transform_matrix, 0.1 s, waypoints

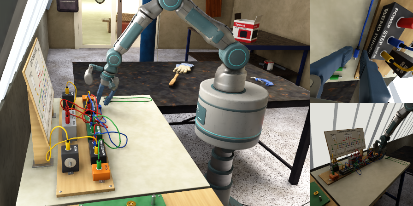R 676 -72 41, 29 -6 -96, 95 11 28, 24. Base. Camera 630 1396 655, -15 -91 -38, -99 13 7
matrix: -0.084 0.954 0.287 0.676 0.992 0.106 -0.061 -0.072 -0.089 0.280 -0.956 0.041; gripper: 0.024
base: 0.000 0.000 0.000

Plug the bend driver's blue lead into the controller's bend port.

matrix: -0.088 0.954 0.285 0.678 0.992 0.111 -0.067 -0.072 -0.095 0.277 -0.956 0.026
base: 0.001 0.001 0.000
